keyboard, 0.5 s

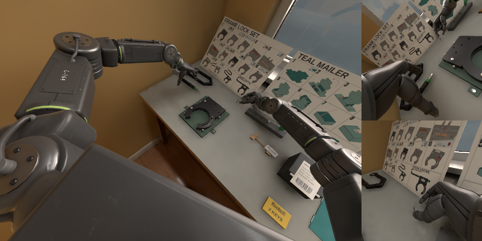R 339 553 485, -58 74 34, 50 0 86, 11, tips 13 22 105, 13 56 105, 5 36 63, -8 34 55, -18 33 49. L 33 475 548, 0 100 0, -90 0 -44, 81, tips 13 11 103, 20 -89 104, 6 -90 105, -9 -33 55, -18 -33 50. Base. Camera 1367, 0 84 54, 100 0 0

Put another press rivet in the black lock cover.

R> a10 f16 w12
